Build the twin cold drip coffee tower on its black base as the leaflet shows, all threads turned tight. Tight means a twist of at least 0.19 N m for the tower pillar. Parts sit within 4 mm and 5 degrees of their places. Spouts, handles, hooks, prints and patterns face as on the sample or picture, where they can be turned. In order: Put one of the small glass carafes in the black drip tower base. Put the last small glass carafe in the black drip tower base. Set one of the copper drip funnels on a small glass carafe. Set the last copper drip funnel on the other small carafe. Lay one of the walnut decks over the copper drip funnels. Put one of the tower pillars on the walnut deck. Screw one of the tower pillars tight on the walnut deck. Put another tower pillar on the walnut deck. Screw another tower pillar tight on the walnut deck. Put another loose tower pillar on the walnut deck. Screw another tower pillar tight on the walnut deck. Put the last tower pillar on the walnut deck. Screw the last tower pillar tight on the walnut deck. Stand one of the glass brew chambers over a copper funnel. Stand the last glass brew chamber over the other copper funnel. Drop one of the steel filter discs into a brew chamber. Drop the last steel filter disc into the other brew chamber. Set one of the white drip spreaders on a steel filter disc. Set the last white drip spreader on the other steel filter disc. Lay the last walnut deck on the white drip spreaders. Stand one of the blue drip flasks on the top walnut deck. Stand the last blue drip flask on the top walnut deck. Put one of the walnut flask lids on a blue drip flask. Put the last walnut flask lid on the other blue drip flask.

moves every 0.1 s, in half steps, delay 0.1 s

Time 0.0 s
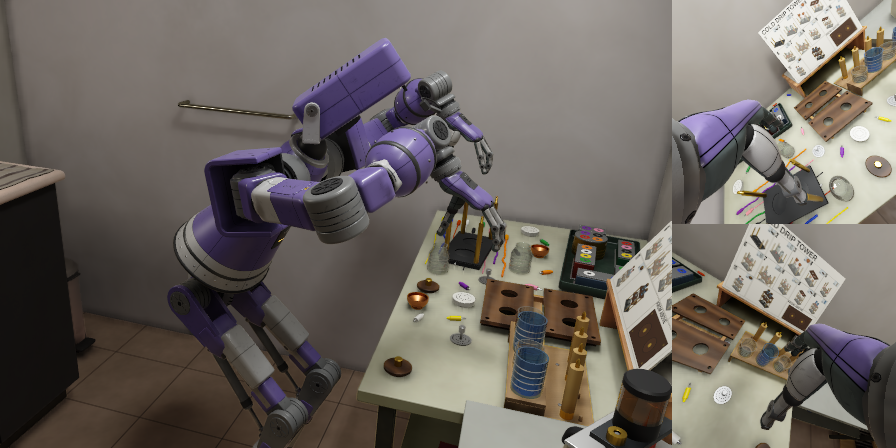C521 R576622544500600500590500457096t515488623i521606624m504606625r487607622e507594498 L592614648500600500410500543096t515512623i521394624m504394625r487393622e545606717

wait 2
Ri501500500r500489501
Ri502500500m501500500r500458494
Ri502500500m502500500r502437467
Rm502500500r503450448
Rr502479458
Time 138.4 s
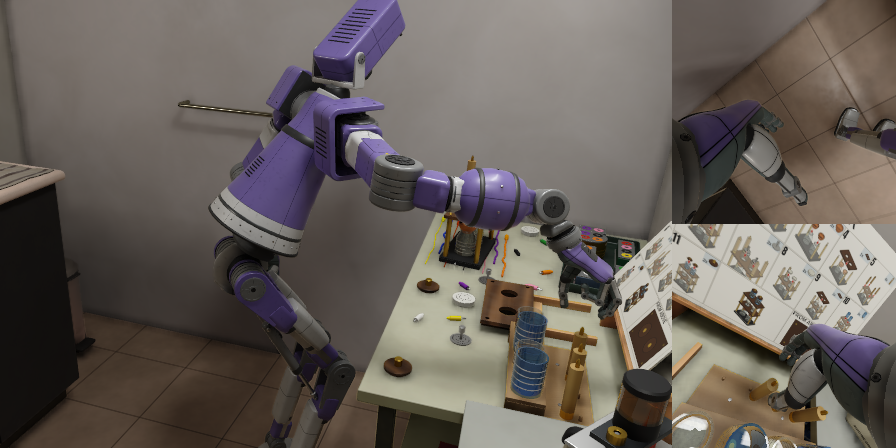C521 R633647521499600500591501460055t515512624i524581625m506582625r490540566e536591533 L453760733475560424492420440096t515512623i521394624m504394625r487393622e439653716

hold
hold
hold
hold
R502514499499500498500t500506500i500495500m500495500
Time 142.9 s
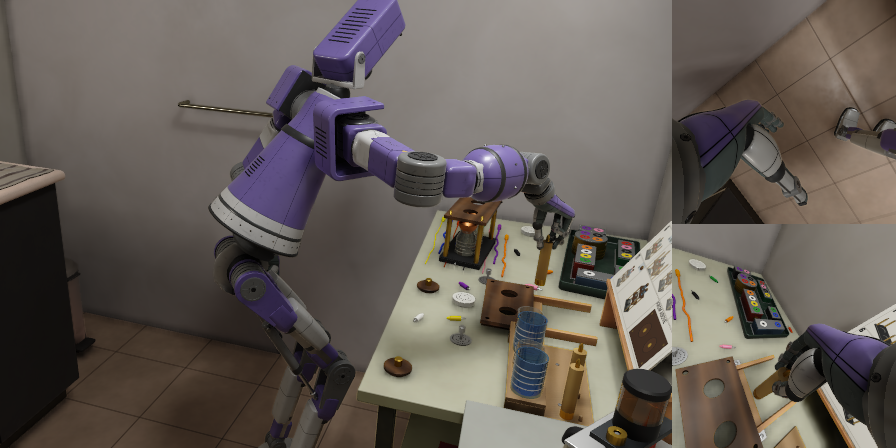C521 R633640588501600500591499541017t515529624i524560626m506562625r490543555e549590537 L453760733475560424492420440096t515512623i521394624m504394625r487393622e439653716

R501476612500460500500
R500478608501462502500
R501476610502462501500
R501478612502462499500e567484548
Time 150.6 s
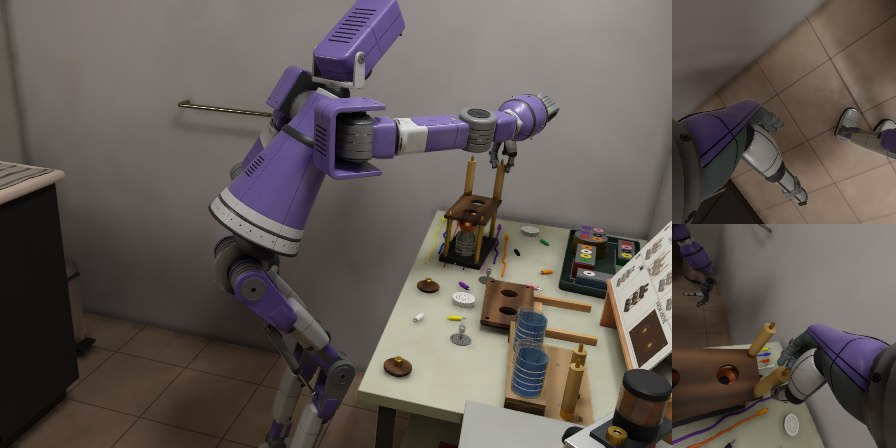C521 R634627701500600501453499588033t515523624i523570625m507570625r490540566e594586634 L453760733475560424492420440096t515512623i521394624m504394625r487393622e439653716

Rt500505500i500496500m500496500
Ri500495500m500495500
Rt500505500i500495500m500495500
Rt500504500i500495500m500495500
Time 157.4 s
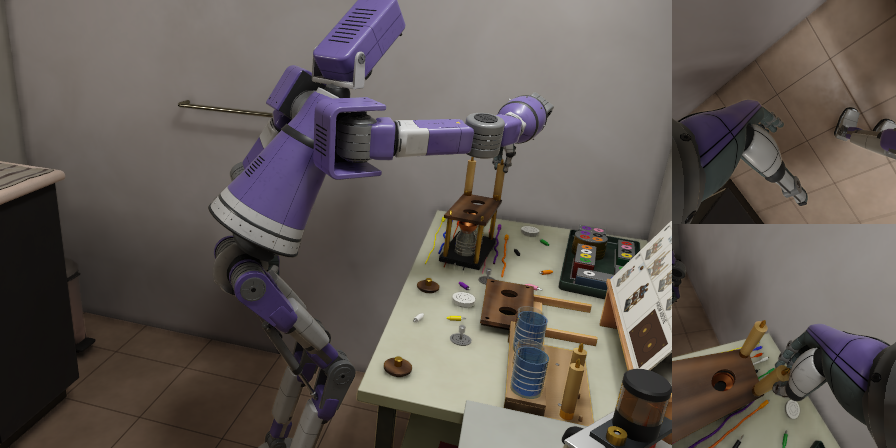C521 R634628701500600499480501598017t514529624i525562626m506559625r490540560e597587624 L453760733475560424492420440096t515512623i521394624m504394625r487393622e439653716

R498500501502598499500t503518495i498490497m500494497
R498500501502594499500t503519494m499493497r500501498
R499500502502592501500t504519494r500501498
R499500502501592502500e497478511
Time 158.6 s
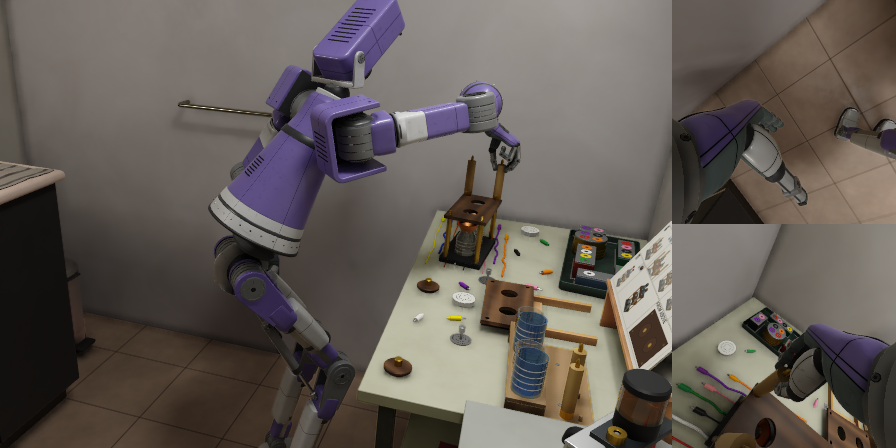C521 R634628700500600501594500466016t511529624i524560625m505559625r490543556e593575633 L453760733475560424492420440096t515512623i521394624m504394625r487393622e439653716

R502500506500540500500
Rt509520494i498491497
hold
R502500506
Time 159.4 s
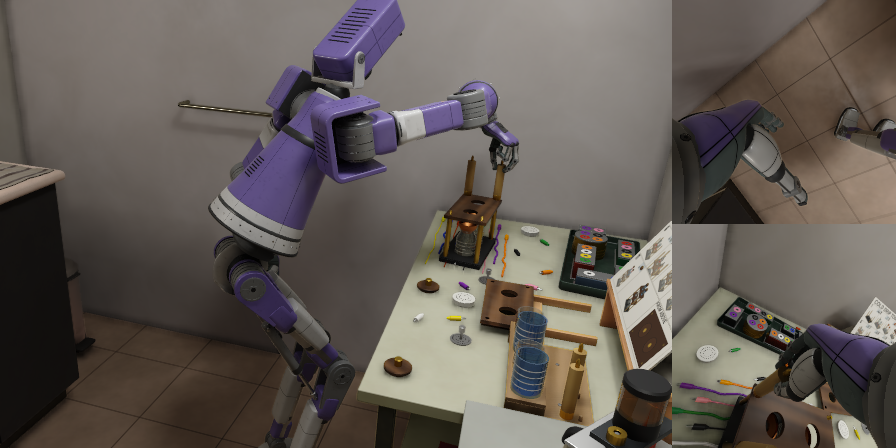C521 R634628701501600500584499446018t512528624i524561626m505560625r490543556e589575642 L453760733475560424492420440096t515512623i521394624m504394625r487393622e439653716

R501500504499456502500t500499500i500502500m500502500
R501500502499430502500t500498500i500503500e524488434
R500500500500410500500t500496500i500506500m500505500r500499501
R499500498500400500500t502494500i500507500m501509500r500498505e522494403
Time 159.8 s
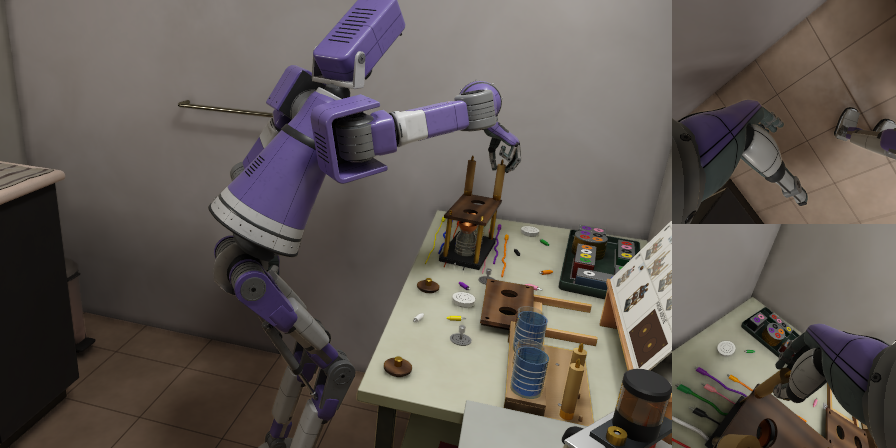C521 R634628701500600500596500473022t512526625i524563626m505563626r490543556e592574634 L453760733475559424492420440096t515512623i521394624m504394625r487393622e439653716

R499500498501396502500t503497500m501507500r500497506
R500498500501396502500t503500500r500498506
R500500500501396502500r500499505e510526429
R502500499502400499500r500500504
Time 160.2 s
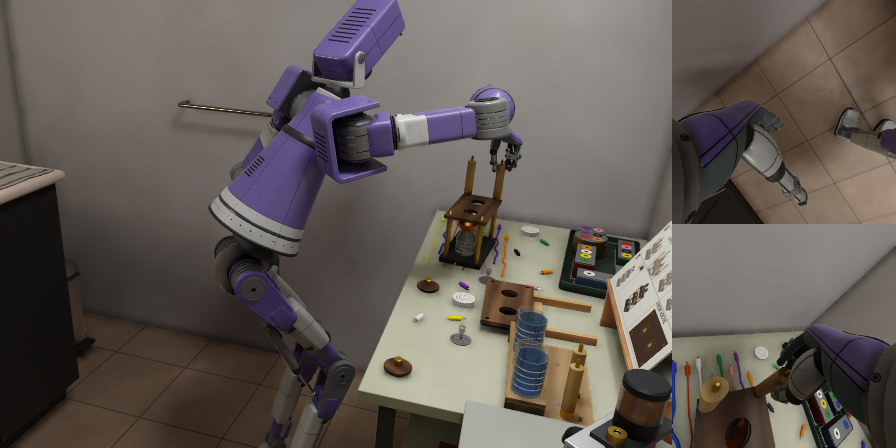C521 R634628701500600499585500553034t514522625i524570626m506571626r490540563e596575616 L453760733475560424492420440096t515512623i521394624m504394625r487393622e439653716

R502500499502404501500
R502498499501406502500
R502500499501408502500e504536522
R501500502500406500500
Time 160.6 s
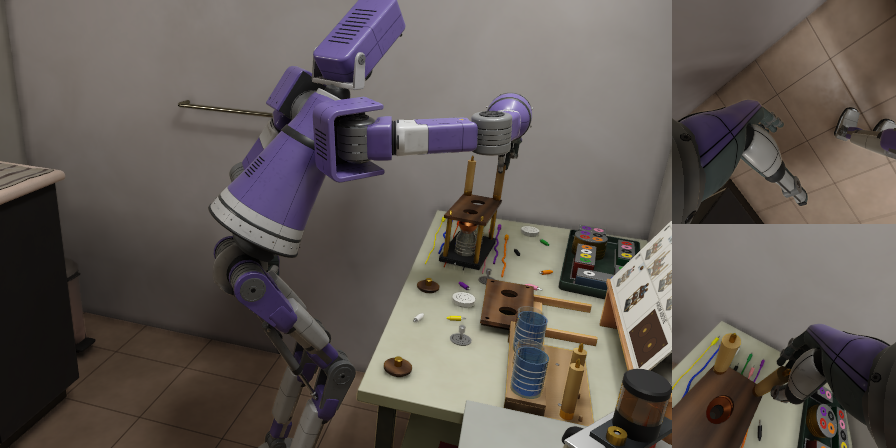C521 R634628701500600499533501595033t515523625i524570626m506571626r490540566e598582610 L453760733475560424492420440096t515512623i521394624m504394625r487393622e439653716

R502500501502402499500
R500504500500408500500
R500502500500424500500
R498500501500448500500
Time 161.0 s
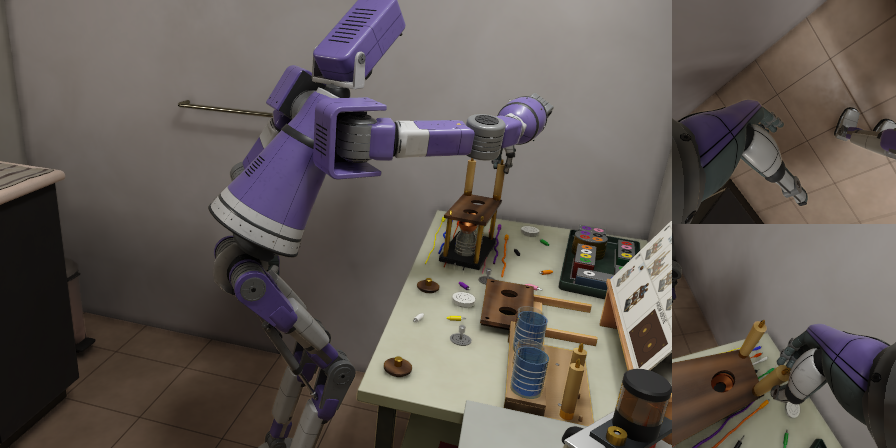C521 R634628701499600500468500595033t515523625i524570626m506571626r490540566e597588623 L453760733475560424492420440096t515512623i521394624m504394625r487393622e439653716

R498498501499474498500
R502500499499492498500
R501500498
hold
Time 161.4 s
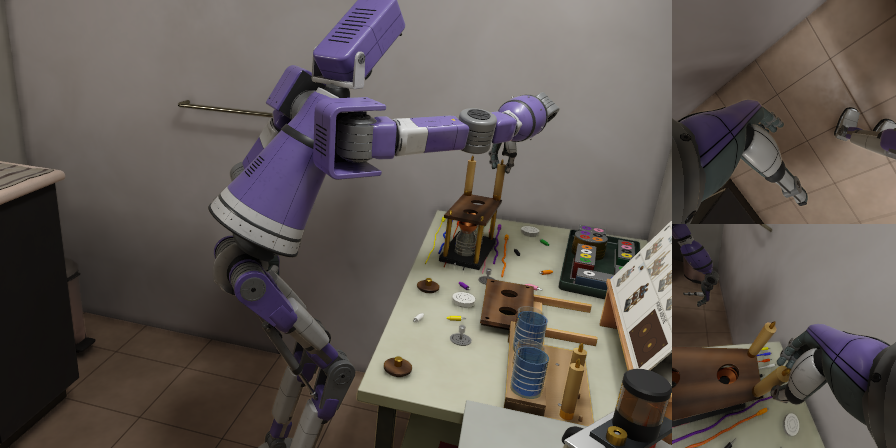C521 R634628701500600500452500588033t515523625i524570626m506571626r490540566e594587634 L453760733475560424492420440096t515512623i521394624m504394625r487393622e439653716

hold
hold
Rt500506500i500494500m500494500
hold
Rt500506500i500494500m500494500
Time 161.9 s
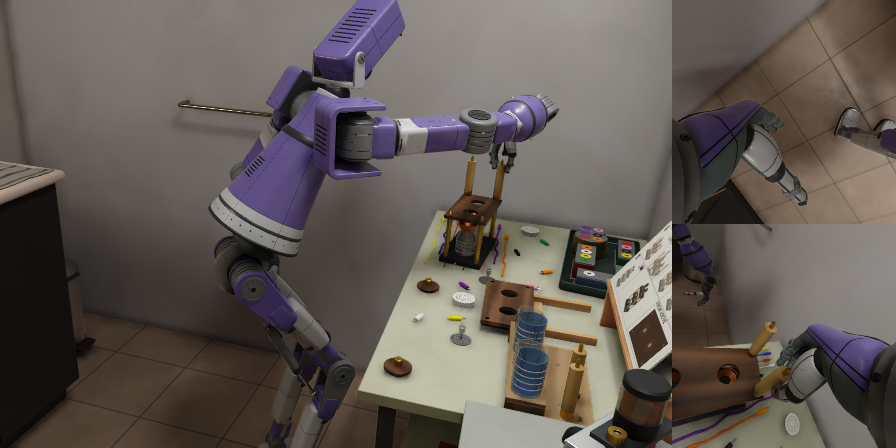C521 R634628701500600500453500588027t515526625i524567626m506568626r490540566e594587634 L453760733475560424492420440096t515512623i521394624m504394625r487393622e439653716

Rt500505500i500494500m500494500
Rt500500499i500494500m500494500
Ri499499500m500494500
Rt500505499i499496499m500498499
R502500499t501513498i499494498m500497498r500500499
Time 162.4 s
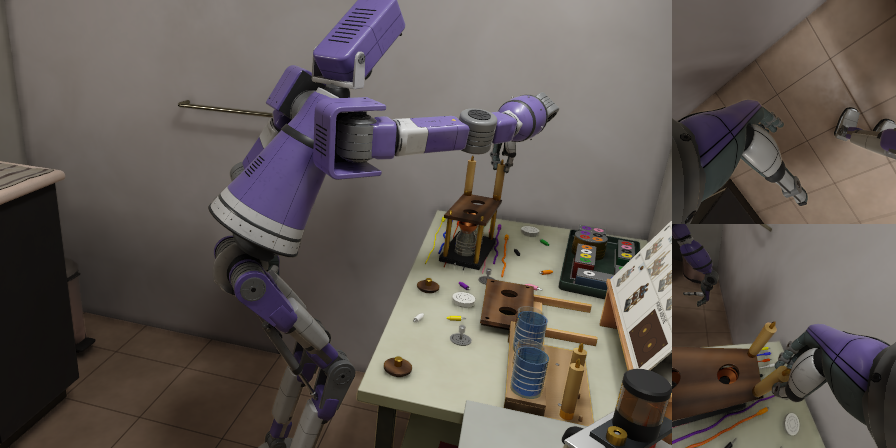C521 R634628701500600500453500588020t515527624i524563626m506560626r490540566e594587634 L453760733475560424492420440096t515512623i521394624m504394625r487393622e439653716

Rt502519495i499491497m500495496r500500497
Ri498490497m500493497
R500500500500510500500m500493497r500500497
R500500500500530500500i498489496r500500497e516502444
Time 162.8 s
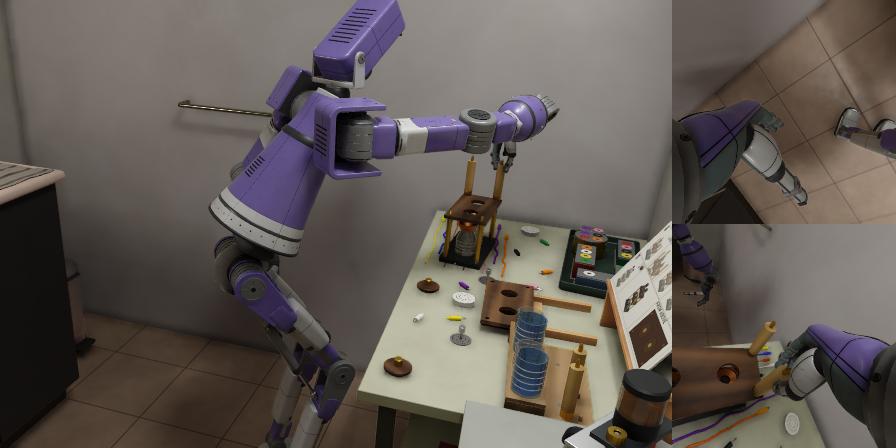C521 R634628701500600500453500588017t515530624i525562626m506561625r490540563e594587634 L453760733475560424492420440096t515512623i521394624m504394625r487393622e439653716

R502500499500556500500t502517495
R502500499500582500500r500500497
R500500500502596499500t502519495m499492497
R500500500502598499500i497489497r500501497e502460429
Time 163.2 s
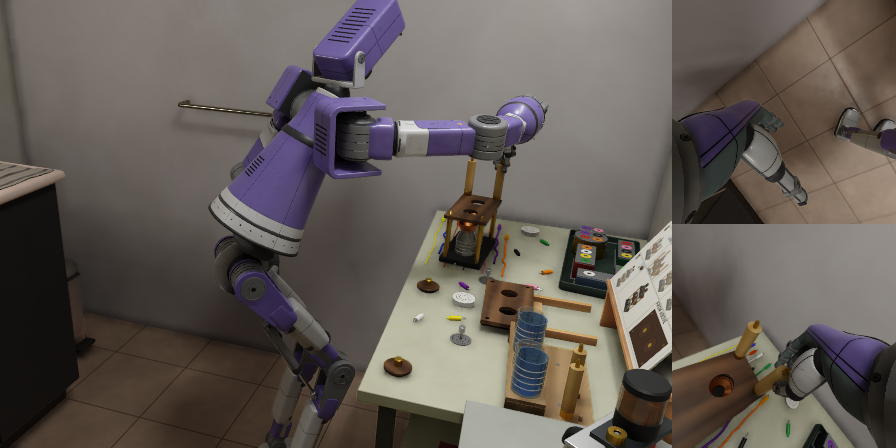C521 R634628701500600499496501600017t515530624i525562626m506560625r490540559e597587619 L453760733475560424492420440096t515512623i521394624m504394625r487393622e439653716

R499500502502594501500
R499500502501594502500
R499500502501594502500t503519494m500493497r500501499e498482507
R499502502500596500500 Le498500501
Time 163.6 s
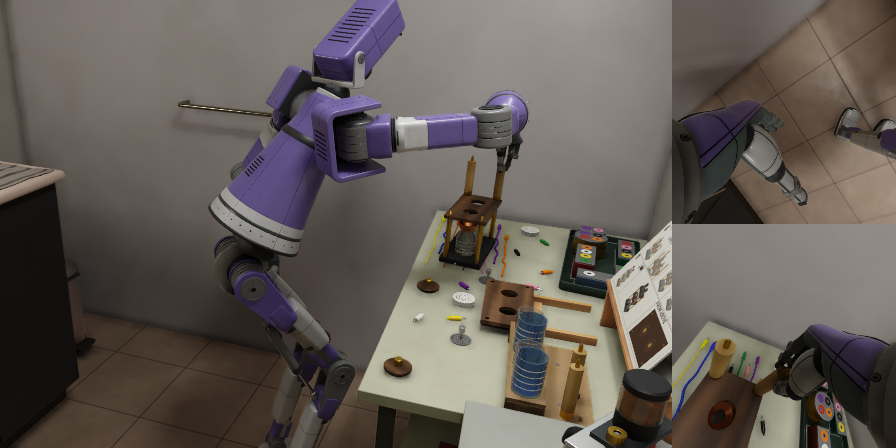C521 R634628701500600499559501580017t514529625i525562626m505560625r490541557e597579609 L453760733475560424492420440096t515512623i521394624m504394625r487393622e439653716

R501500504500602500500
R501500504500606500500t504519494r499501499
R501502504500606500500
R501500504499608498500
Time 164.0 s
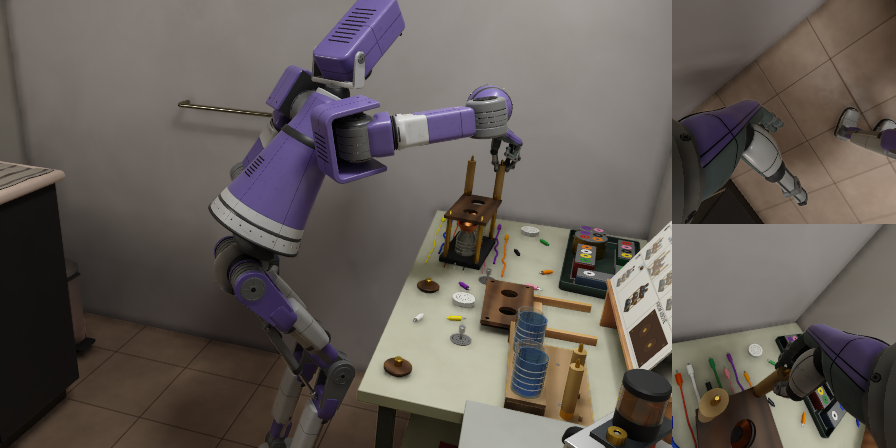C521 R634628701499600500595500530017t513529625i524561626m506559625r490542556e596575618 L453760733475560424492420440096t515512623i521394624m504394625r487393622e439653716

R501500504498606499500e472504605
R499500504498592501500e468500596
R499500504500572500500t507520494m500494497
R499500504500540500500
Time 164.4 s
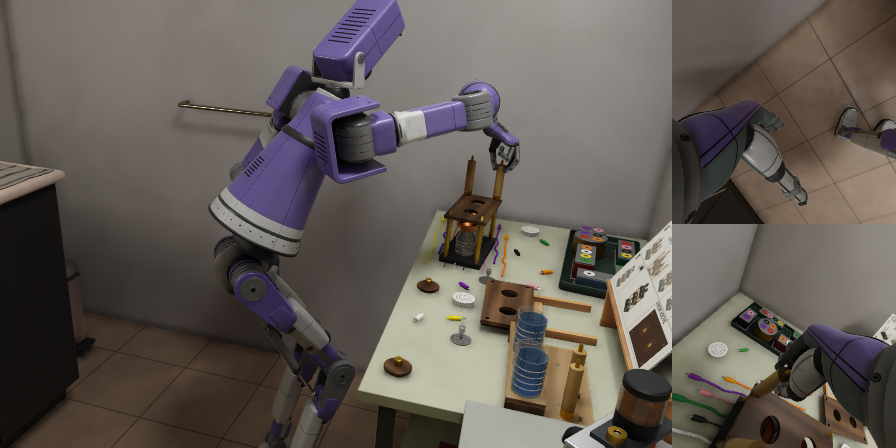C521 R634628701500600500589500455017t511529624i524560626m505560625r489543556e591575637 L453760733475560424492420440096t515512623i521394624m504394625r487393622e439653716

hold
R501500504501504502500t509520494
hold
Rt508517495i498492497m500494497
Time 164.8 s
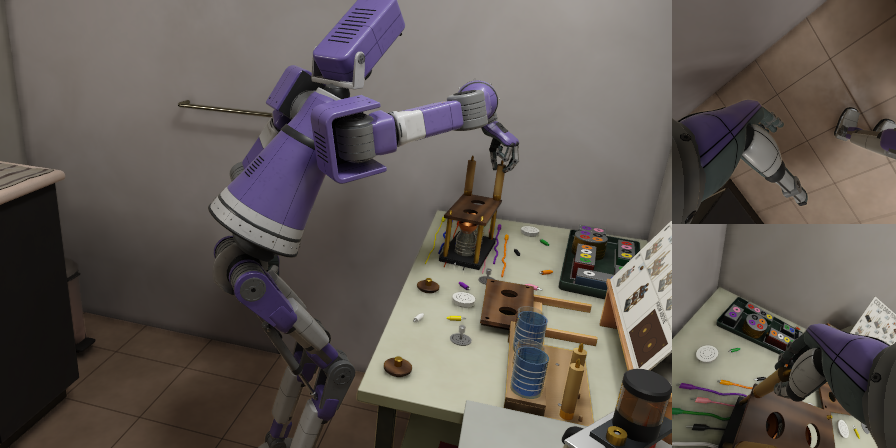C521 R634628701501600500583499445017t512529624i524560626m505560625r489543556e589576643 L453760733475560424492420440096t515512623i521394624m504394625r487393622e439653716

R501500504498498501500t503507499i499497499m500498499
R501500504498492501500t499500500i500501500m500501500
R501500504501478502500t500499500m500501500
R501502504501458502500t500499500i500502500m500502500e516484458
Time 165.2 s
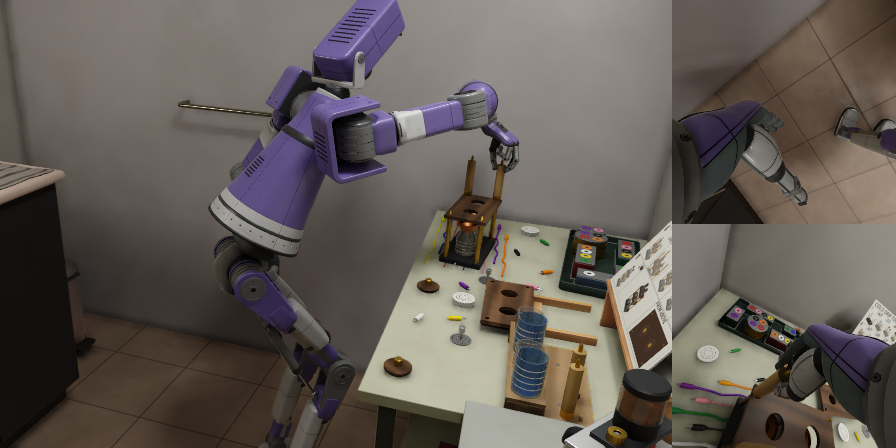C521 R634628701501600500585499448020t511527625i524561626m505561625r489543556e590576642 L453760733475560424492420440096t515512623i521394624m504394625r487393622e439653716

R501502502501434502500t501498500i500503500m500502500
R498500501499412502500t501497500i500505500m500505500
R498500499501400502500t502494500i500509500m500508500r500498505
R499500498501394502500t503496500i500507500m501506500r501497506e522506403
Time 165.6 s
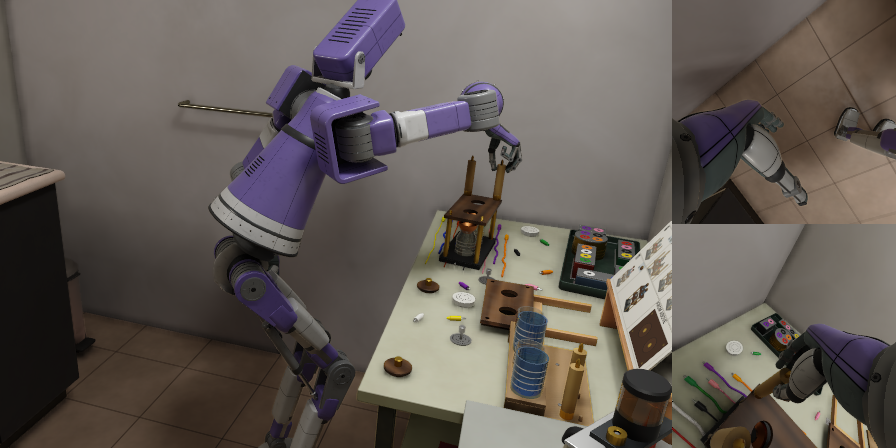C521 R634628701500600499600500497027t512524625i524565626m505566625r489543556e594574630 L453760733475559424492420440096t515512623i521394624m504394625r487393622e439653716

R499500498501396502500t502500500r501498508
R500500500500398500500
R500500500500398500500t501502500r500500504
R502500499501404502500e504532470
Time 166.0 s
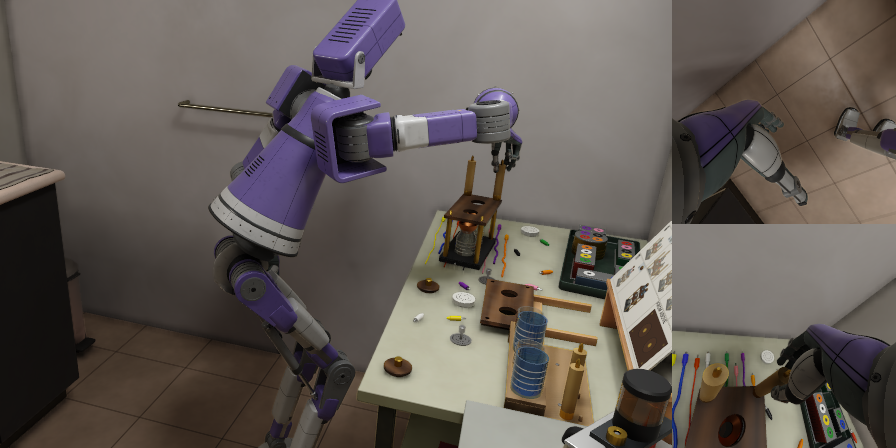C521 R634628701501600499576500566034t514522625i524571626m506570625r490540564e597576613 L453760733475560424492420440096t515512623i521394624m504394625r487393622e439653716

R502500499502406501500i500499500
R502500499502406501500
R500500500501404502500
R501502502500402500500
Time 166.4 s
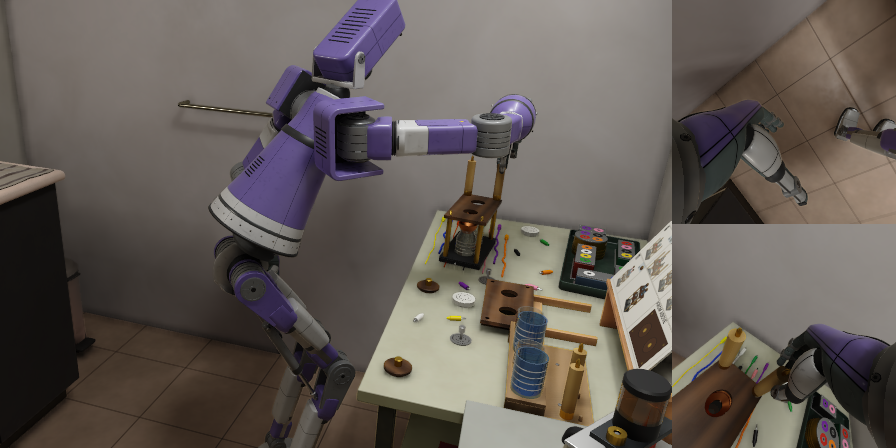C521 R634628701500600500518500598033t515523625i524570626m506570625r490540566e598584611 L453760733475560424492420440096t515512623i521394624m504394625r487393622e439653716

R501502502500406500500
R500502500500424500500
R498500501500444500500
R498500501499474498500
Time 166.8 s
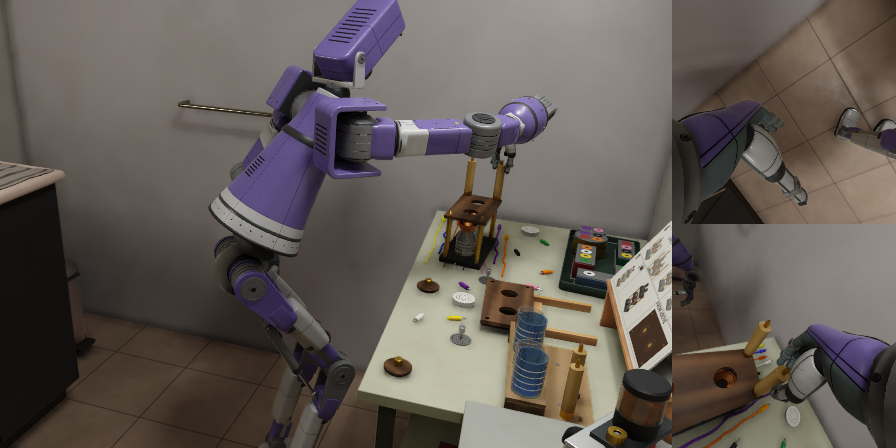C521 R634628701499600500459499591033t515523625i524570626m506570625r490540566e596588628 L453760733475560424492420440096t515512623i521394624m504394625r487393622e439653716

hold
hold
hold
Rt500503500i500497500m500498500
Rt500506500i500493500m500495500
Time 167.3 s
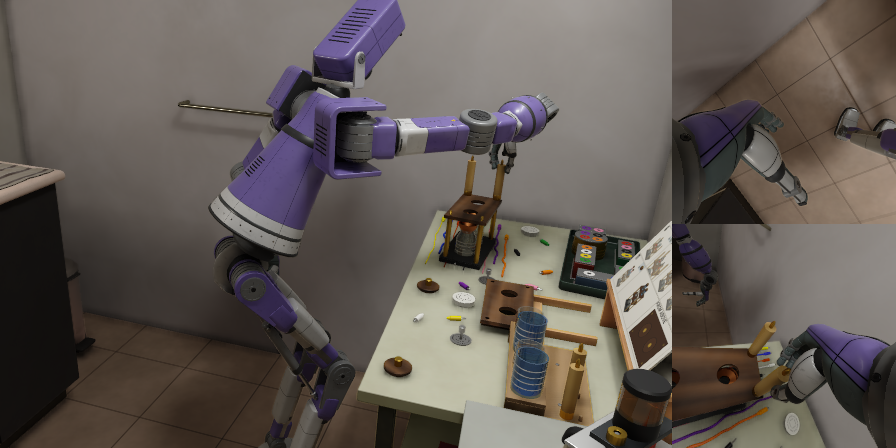C521 R634628701500600500453500588032t515523625i524570626m506570625r490540566e594587634 L453760733475560424492420440096t515512623i521394624m504394625r487393622e439653716

Rt500506500m500495500
Rt500506500i500493500m500494500
Rt500501500i500493500m500495500
R500500500t500500499i499498499m500494500
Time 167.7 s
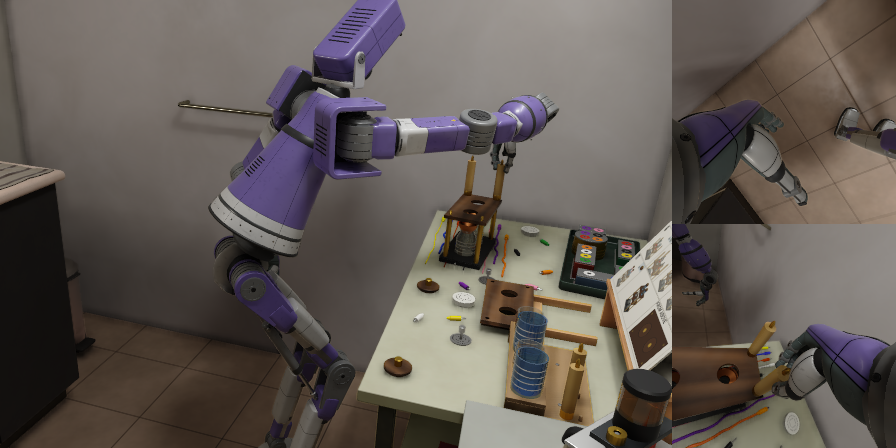C521 R634628701500600500453500588021t515528625i524563626m506564626r490540566e594587634 L453760733475560424492420440096t515512623i521394624m504394625r487393622e439653716

Ri499499499m500494500
Rm500494500
Rt501508499i499493499m500498499
Rt501514497i499490498m500496497r500500497
Rt502520494i498488496m499493495
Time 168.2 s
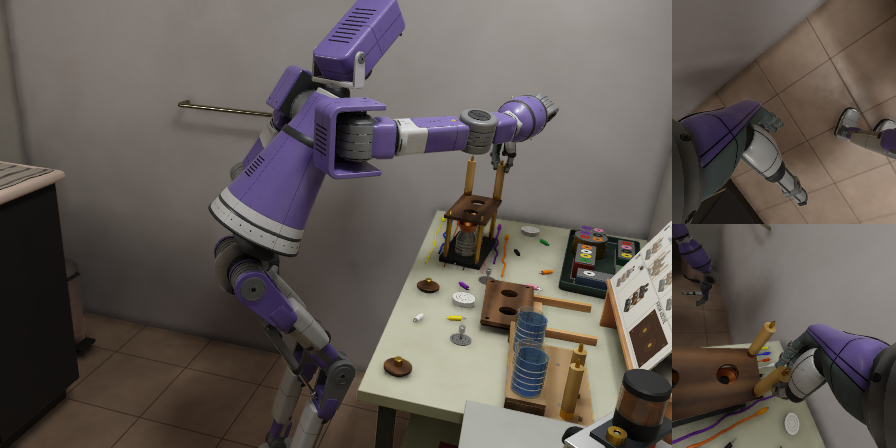C521 R634628701500600500453500588019t515527624i524562626m506560627r490540566e594587634 L453760733475560424492420440096t515512623i521394624m504394625r487393622e439653716

R502500499500516500500t501516495i498489496m499493496r500500497
R502500499500540500500t501516496r500500497e519502433
R501500498500568500500t502517495
R499500498500590500500t502518495i498488496r500500497
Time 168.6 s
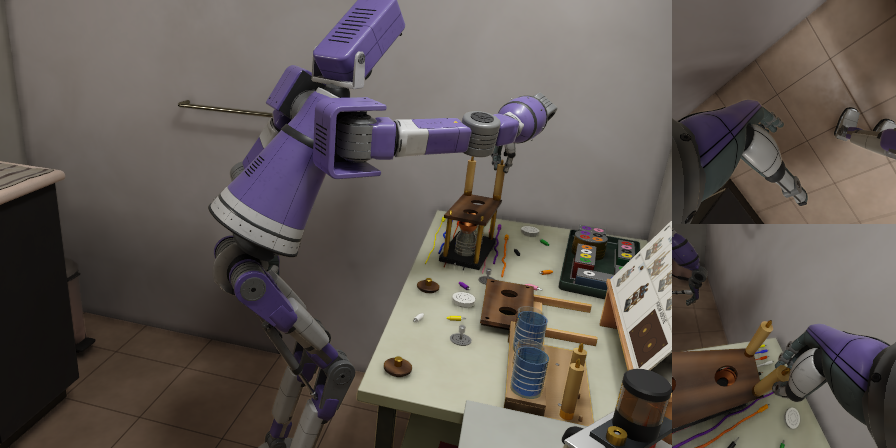C521 R634628701500600500465500594017t515529624i524562626m506559624r490540562e596588627 L453760733475560424492420440096t515512623i521394624m504394625r487393622e439653716

R500500500502598499500r500501497e505470412
R500500500502598499500
R498500501502594499500r500501498
R498500501502594501500e498472494
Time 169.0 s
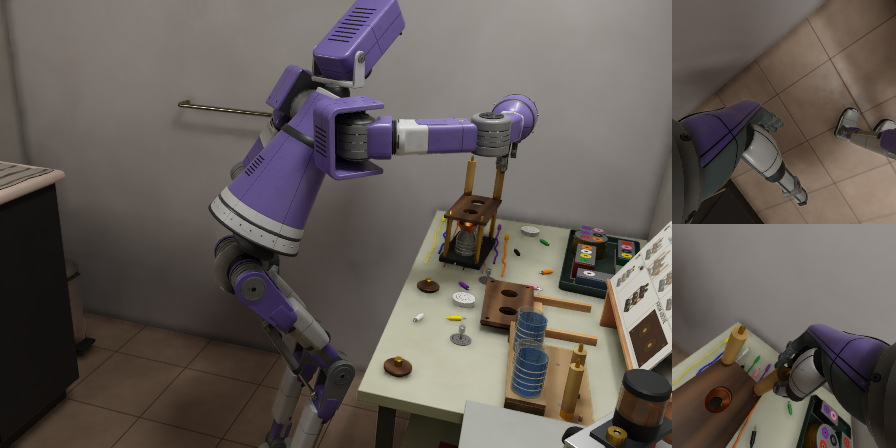C521 R634628701500600499528501596016t514529624i525561626m505559624r490541558e598582611 L453760733475560424492420440096t515512623i521394624m504394625r487393622e440652716

R499500502502594501500t504518495r500501498
R499500502500600500500
R499500504500604500500
R499500504500608500500
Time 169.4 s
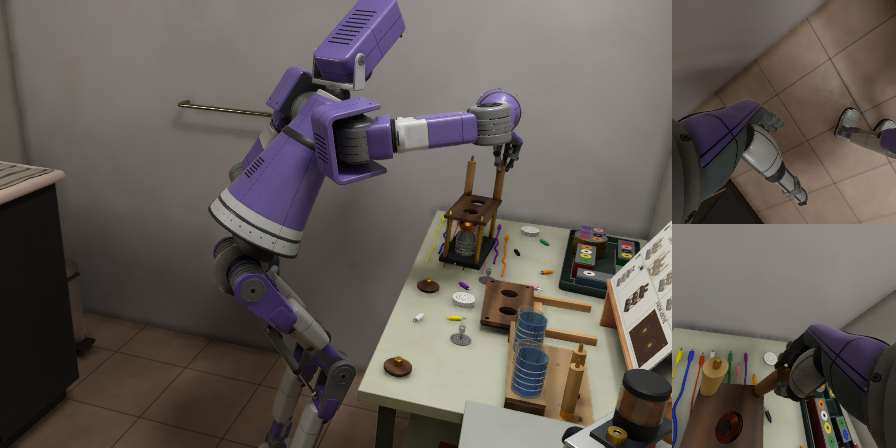C521 R634628701500600500582500557016t512529624i525561626m505559625r490542556e597577613 L453760733475560424492420440096t515512623i521394624m504394625r487393622e439653716

R499500504500606500500t507519495r500501500
R501500504500606500500
R499500504498600501500e470502603
R499500504498582501500e468498587
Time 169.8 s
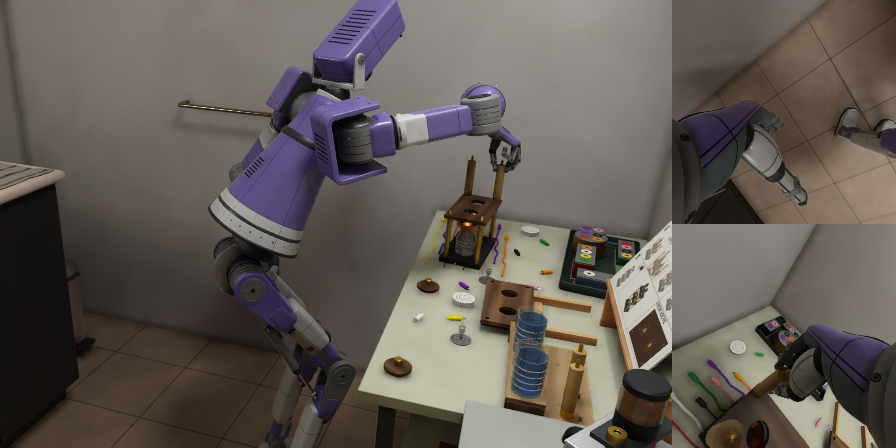C521 R634628700500600501599500485016t511528624i525560626m505559624r490543556e594575630 L453760733475560424492420440096t515512623i521394624m504394625r487393622e439653716

R500500506500560500500
R499500504500532500500t509519494
hold
hold
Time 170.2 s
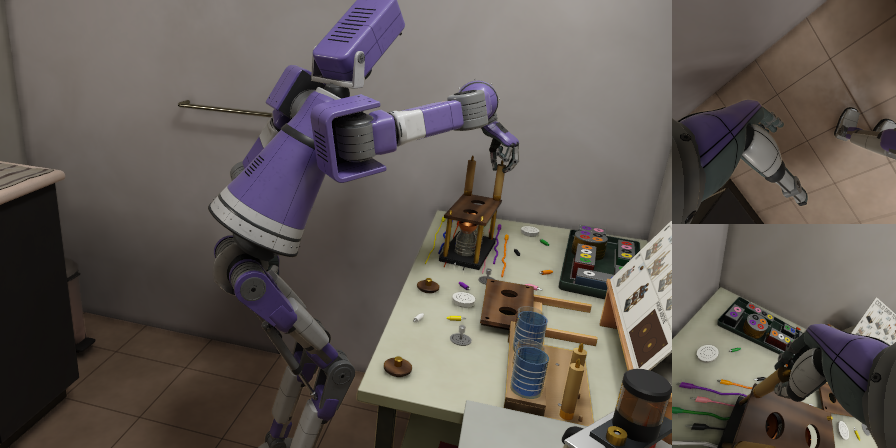C521 R634628700501600500583499445016t511529624i525560626m505559625r490543556e589576642 L453760733475560424492420440096t515512623i521394624m504394625r487393622e439652716

hold
R502500506501496502500t506513497i498493498m500496499
R502500506501490502500t501503500i500498500m500499500
R502500506501474502500t500499500i500501500m500501500
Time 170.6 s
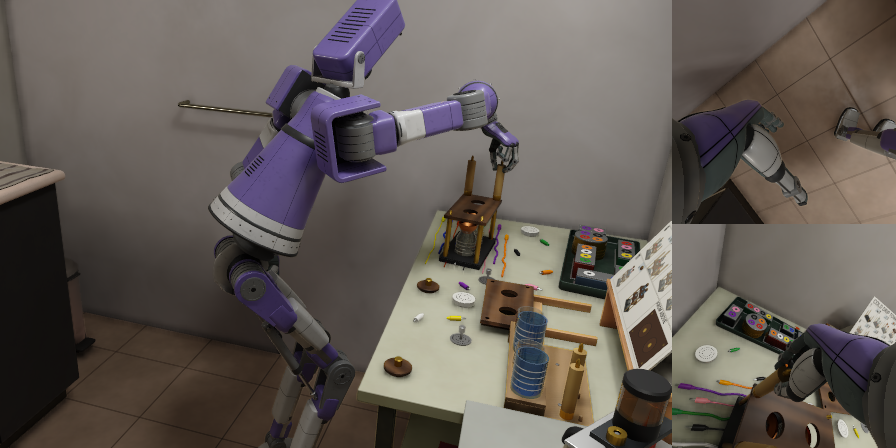C521 R634628700501600500584499445016t512529624i524560626m505559625r490543556e589576643 L453760733475560424492420440096t515512623i521394624m504394625r487393622e439652716

R502500506501454502500t500499500i500501500m500501500
R501500502501426502500t501499499i500502499m500501499e526486427
R498500501501408502500t501499499i500503499m500502499
R498500499500400500500t501495500i500509500m500507500r500499502e524498404
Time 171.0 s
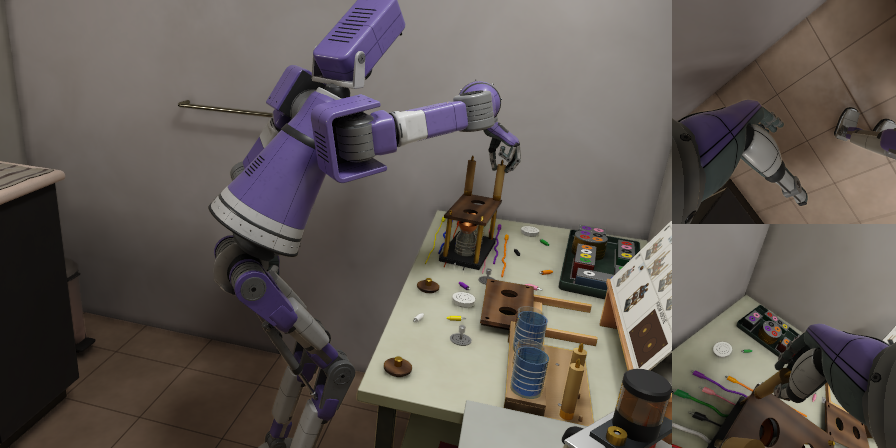C521 R634628701500600500597500474021t511525625i525561626m505562625r490543556e593574634 L453760733475559424492420440096t515512623i521394624m504394625r487393622e439653716

R498500501501396502500t502494500i500509500m501509500r500498506
R500500500501396502500t503497500i499506500m501506500r500497507e513516418
R499502498501394502500t502501500r500499506
R499500498500400500500r500500504
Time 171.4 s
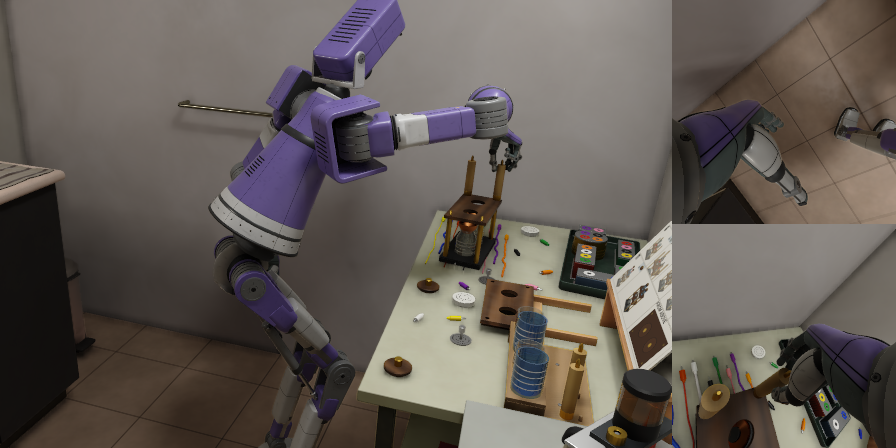C521 R634628701500600500589500546035t514520624i524570625m506570625r490541561e596575616 L453760733475559424492420440096t515512623i521394624m504394625r487393622e439653716

R502500499500402500500
R502500499501406502500
R502500499502404501500e503536520
R502500499502402501500r500499501
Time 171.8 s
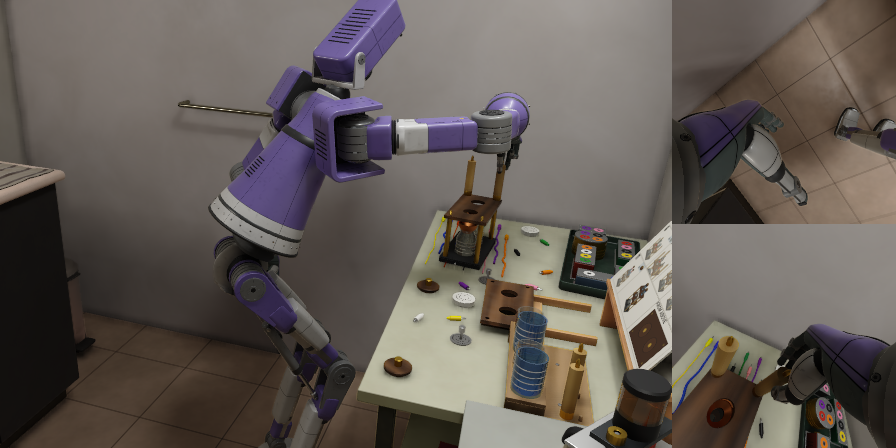C521 R634628701500600499540501592033t514523624i524571625m506570625r490541565e598583610 L453760733475560424492420440096t515512623i521394624m504394625r487393622e439653716

R502502501500402500500
R499504502500410500500
R499500502499426498500
R498500499499452498500
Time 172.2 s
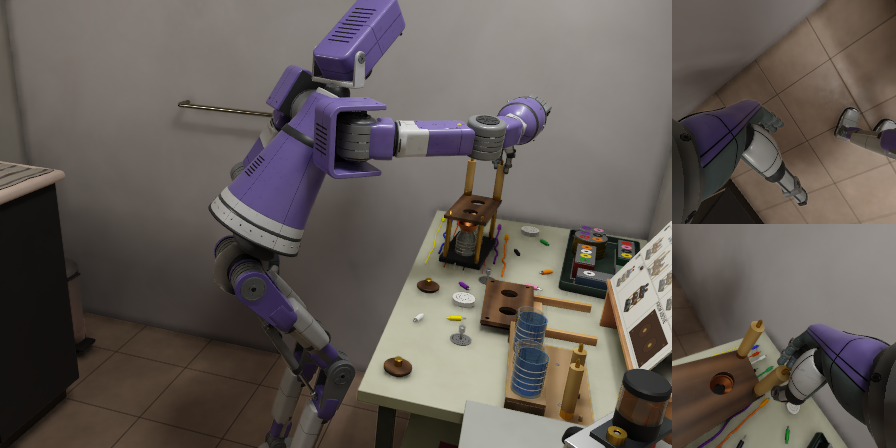C521 R634628701499600500473500596033t514523624i524571625m506570625r490540566e597588624 L453760733475560424492420440096t515512623i521394624m504394625r487393622e439652716

R499500498500476500500
hold
hold
hold
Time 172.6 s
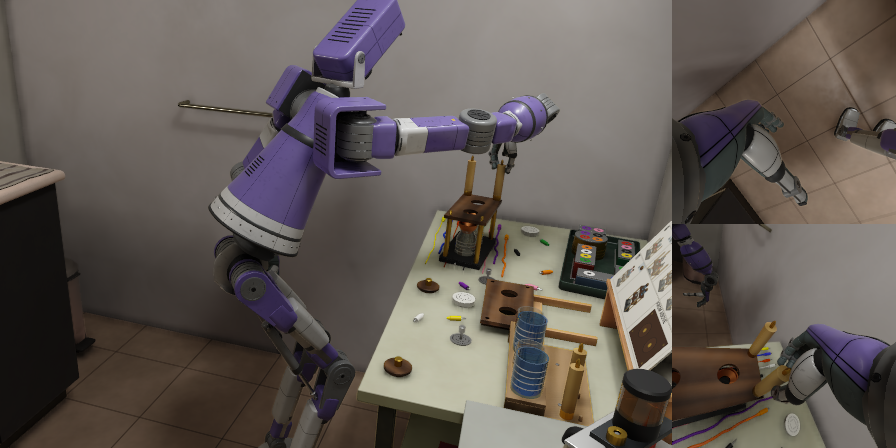C521 R634628701499600501453499588033t514523624i524571625m506570625r490540566e594587634 L453760733475560424492420440096t515512623i521394624m504394625r487393622e439652716

Rt501505500i500496500m500496500
R500500500
Ri500496500m500496500
Rt500504500i500496500m500496500
Rt500504500i500496500m500496500
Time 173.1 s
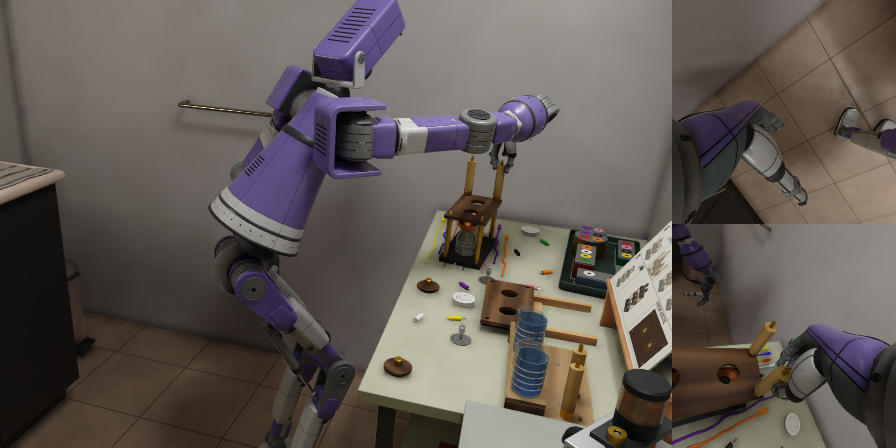C521 R634628701499600500453500588025t515527624i524567625m506567625r490540566e594587634 L453760733475560424492420440096t515512623i521394624m504394625r487393622e439652716

Rt500499500i500496500m500496500
Ri500501500m500496500
Ri500501500m500496500
Rm500498500
Rt500506499i500496499m500499499r500500499
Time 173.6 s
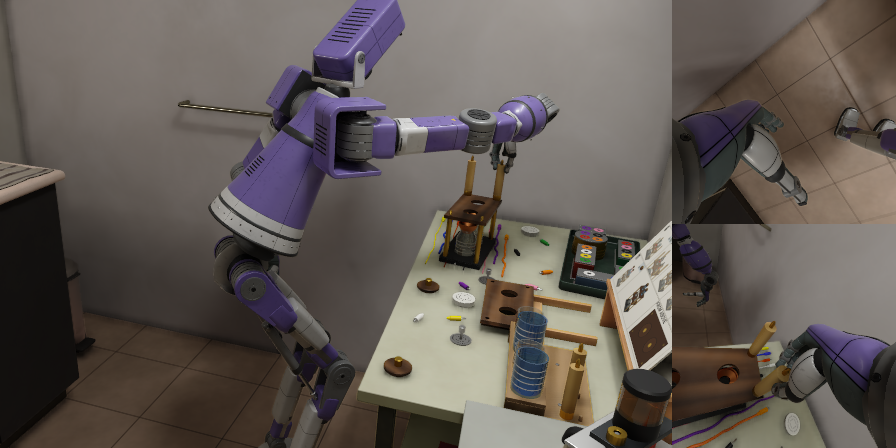C521 R634628701500600500453500588021t515527624i524564625m506561625r490540566e594587634 L453760733475560424492420440096t515512623i521394624m504394625r487393622e439652716

Rt501509498i499495499m500498498r500500497
hold
R500500500499512498500t501509498i499496499m500496499r500500497
R500500500499532498500t501510498i499494499m500495499r500500497
R502500499500558500500t501511497m500495498r500500497e519500410
R502500499500584500500t501512497i499494498m500495498r500500497
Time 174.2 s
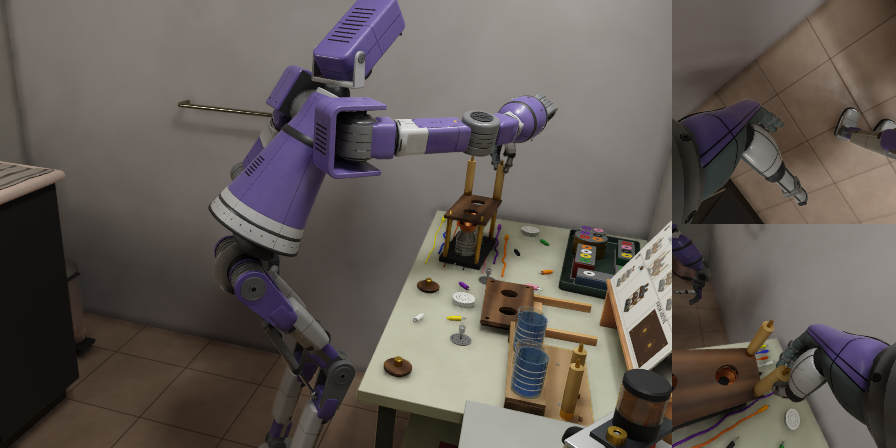C521 R634628701501600500462501592018t515529624i523563625m506561625r490540562e596588628 L453760733475560424492420440096t515512623i521394624m504394625r487393622e439652716

R500500500502596499500i499493498r500501497
R498500501502598499500t502514496i499492497m500495498r500501497
R498500501502594501500t502516495i499491497m499494497
R499500502502592501500r500501498
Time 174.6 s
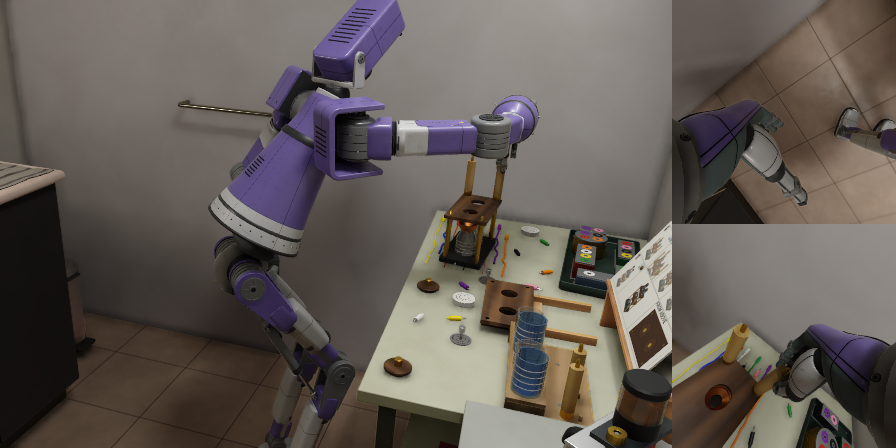C521 R634628701501600499524501597017t514529624i524563625m506560624r490541558e598584611 L453760733475560424492420440096t515512623i521394624m504394625r487393622e439653716

R499500502502592501500m500494498e497472511
R499500504500598500500t504516495r500501499
R499500504500604500500
R499500504500606500500
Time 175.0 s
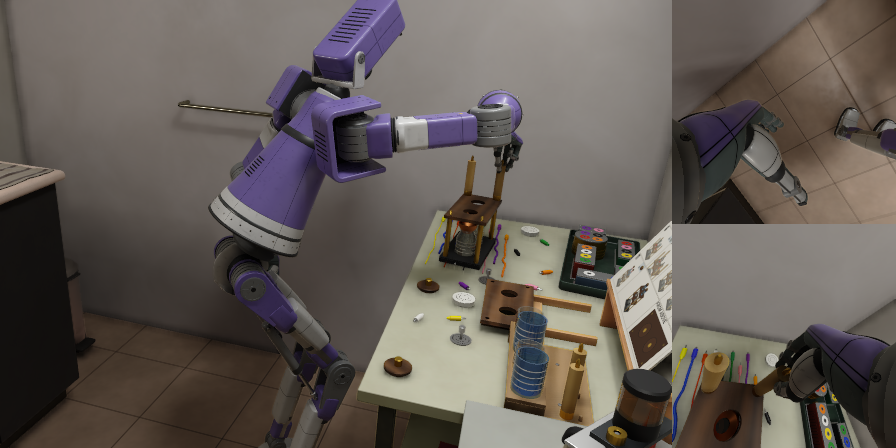C521 R634628700500600500579500562017t513529624i524562625m506559624r490542556e597577612 L453760733475560424492420440096t515512623i521394624m504394625r487393622e439652716

R499500504500608500500
R500500506500608500500t506517495i498493498r500501500e478492603
R500500506498606501500
R500498506498588501500e468500596
